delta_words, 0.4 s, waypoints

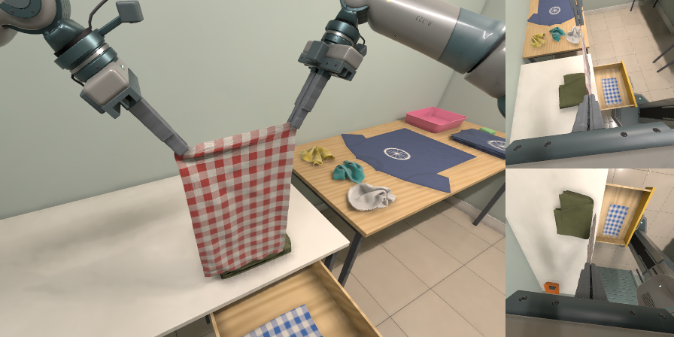R 96 202 488, -42 88 -20, 42 0 -91, 2. L -139 206 378, 46 86 22, 42 0 -91, 2. Base. Head -9 34. Camera 1548, 0 56 83, 100 0 0

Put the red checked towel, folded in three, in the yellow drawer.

R away 1 tipaway 0 close 1 L left 1 down 1 tipaway 0 close 2 B446455500 E500501
